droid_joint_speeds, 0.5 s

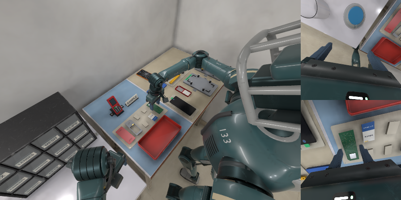R joints 76 43 -85 106 -101 89 76, 437 -167 38, 0 0 -100, 23 97 0, 51. L joints 86 65 -66 119 -82 109 -125, 377 283 199, -1 1 -100, 1 -100 -1, 110. Torso joints 417. Base. Camera 233 295 715, 29 -56 -78, -89 -45 0

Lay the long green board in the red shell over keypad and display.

[-0.05, 0.01, -0.03, -0.02, -0.06, -0.06, -0.04, 0.53, 0.00, 0.00, 0.00, 0.00, 0.00, 0.00, 0.00, 0.00, 0.000, 0.000, 0.000, 0.000]
